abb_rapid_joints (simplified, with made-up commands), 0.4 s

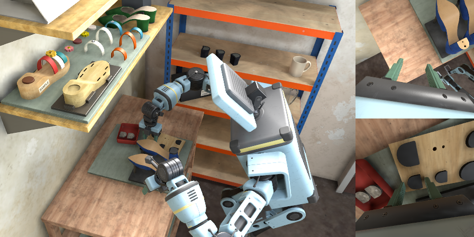R joints 126 22 -105 78 -82 78 161, 590 -117 43, 0 1 -100, -96 27 0, 51. L joints 100 64 -46 117 -93 93 -1, 505 306 204, 35 -23 -91, -73 -68 -10, 60. Torso joints 356. Base. Camera 374 1098 1283, 5 -75 -66, -99 -12 6
T_ROB_R: MoveAbsJ [126.2,21.8,-105.4,78.4,-82.0,77.6,160.5], v10, fine, tool0;
T_ROB_R: g_MoveTo 51.1;
T_ROB_L: MoveAbsJ [100.5,64.4,-45.5,116.5,-92.6,93.3,-0.6], v10, fine, tool0;
T_ROB_L: g_MoveTo 59.5;
Set_torso [356.1];
Set_base [0.0,0.0,0.0];

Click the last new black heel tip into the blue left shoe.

T_ROB_R: MoveAbsJ [125.8,21.6,-105.5,78.1,-82.3,77.2,160.5], v20, fine, tool0;
T_ROB_R: g_MoveTo 22.1;
Set_base [0.0,-0.2,0.0];
